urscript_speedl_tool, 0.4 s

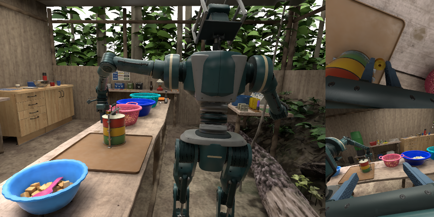R 480 22 1286, -99 7 13, 12 -8 99, 110. L -395 336 1196, 0 100 1, -2 -1 100, 26. Base. Camera 459, 0 20 98, 100 -2 0

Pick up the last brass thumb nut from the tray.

speedl(in_tool([0.000, 0.000, 0.000, 0.00, 0.00, 0.00]), a=5) # right
rq_move(0) # right
speedl(in_tool([-0.090, 0.000, -0.202, 0.01, 0.01, -1.32]), a=5) # left
rq_move(255) # left
set_base([0.000, 0.000, 0.000])
